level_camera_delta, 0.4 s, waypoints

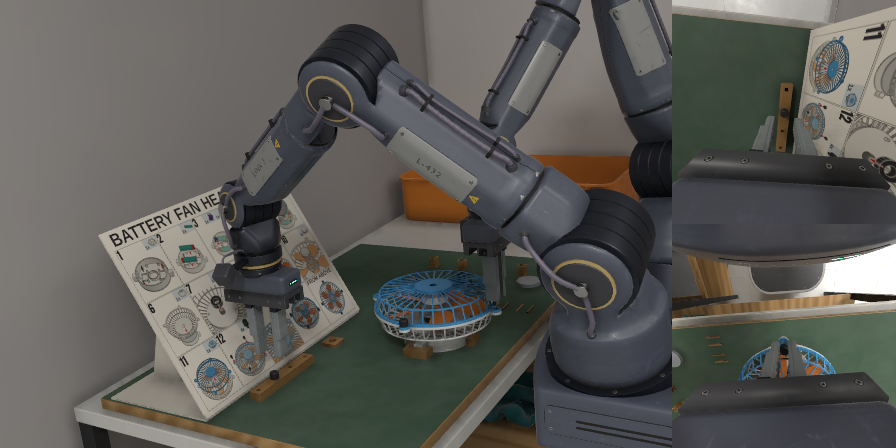R 193 478 1235, 0 100 0, -53 0 -85, 11. L -152 507 1177, 0 100 0, -85 0 53, 27. Base. Camera 590, -3 27 96, 99 11 0

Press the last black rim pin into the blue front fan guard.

R501501500500500500489 L500517501 B500500500
